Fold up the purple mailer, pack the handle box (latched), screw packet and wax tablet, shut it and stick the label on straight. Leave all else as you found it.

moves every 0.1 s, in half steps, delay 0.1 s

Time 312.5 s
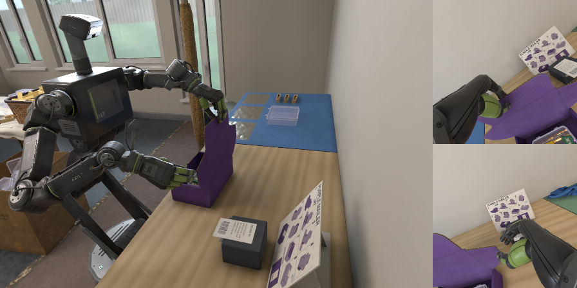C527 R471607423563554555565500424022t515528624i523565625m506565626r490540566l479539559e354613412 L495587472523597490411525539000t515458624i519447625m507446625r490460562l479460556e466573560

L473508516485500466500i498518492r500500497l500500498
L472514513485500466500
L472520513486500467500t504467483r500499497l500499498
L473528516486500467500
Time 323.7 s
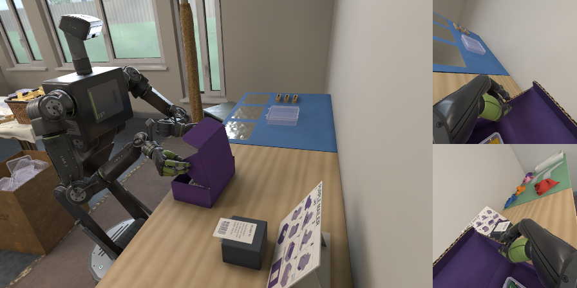C527 R465620451596525489489499401000t516541624i525553626m504553624r490543556l478542550e358643456 L489620504575523438437500423000t516462623i523450625m502450623r490457556l478459551e438629586

R478530514501498494500 L473534501e452534513
R479532512 L475536502e454530510
R482532511501498507500 L478536501504504506500t502470485i496518491m503511494e455526506
R484532510502498514500 L478538499508504510500e459522503
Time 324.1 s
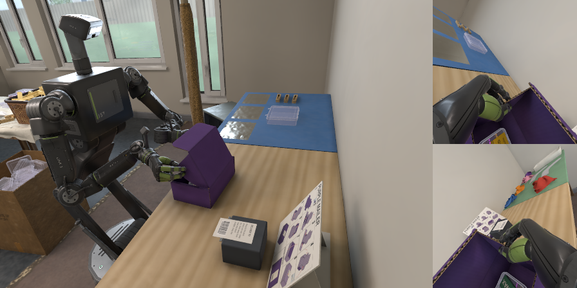C527 R461625453597520489489500401000t516541624i525553626m504554625r490543556l478542550e353644456 L485625506576520438437500423000t516462623i523450624m502450623r490457556l478459551e431634588

R485530509502496519500 L481536498513504515500e473514501
R488530508502496521500t504533483i493478489m501489494 L484534497514504517500t500471485m500510494
R491528505503498523500 L487532494515504520500
R494526504503498523500 L490530493515504520500
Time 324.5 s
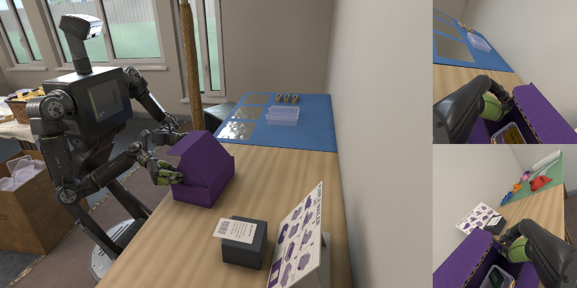C527 R458632455595530489489499401000t516541624i525554626m505553624r490543556l478542550e350645457 L482632507574530439437500423000t517462623i523449625m507450624r490457556l478459551e425638588

R497516503502496514500 L492522494511504514500
Rm499491494
R499504502502498505500
hold
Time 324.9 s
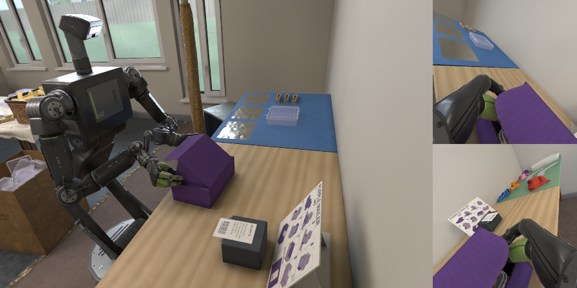C527 R457636455592539490489499401000t516540624i525554626m506553624r490543556l478542550e351645458 L481635507571539441437499423000t517462623i523449625m509449624r490457556l478459551e424638587

hold
R500500500500500500500i493477488m500492495 L500498500500500500500
hold
hold
